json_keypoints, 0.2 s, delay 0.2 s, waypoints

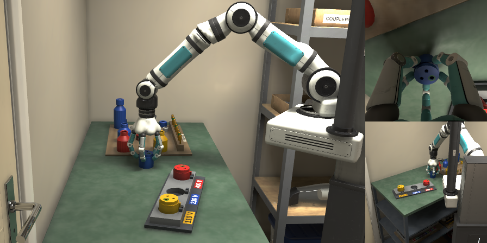R 598 274 46, 0 0 -100, -85 52 0, 54, tips 0 -34 147, 33 -11 147, 21 29 147, -21 29 147, -33 -11 147. Base. Camera -265 1391 581, 51 -81 -27, -84 -55 4
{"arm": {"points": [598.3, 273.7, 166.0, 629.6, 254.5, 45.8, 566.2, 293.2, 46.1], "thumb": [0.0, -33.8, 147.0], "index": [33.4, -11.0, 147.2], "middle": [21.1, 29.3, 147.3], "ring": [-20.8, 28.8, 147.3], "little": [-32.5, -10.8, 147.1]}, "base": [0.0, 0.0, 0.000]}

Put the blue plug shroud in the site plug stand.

{"arm": {"points": [597.8, 273.6, 165.9, 621.2, 259.2, 45.8, 574.0, 288.5, 45.9], "thumb": [0.0, -6.6, 132.0], "index": [-3.5, 1.1, 124.6], "middle": [-1.5, -2.3, 124.5], "ring": [2.5, -3.0, 124.4], "little": [4.0, 1.2, 124.3]}, "base": [-0.3, 0.2, 0.000]}
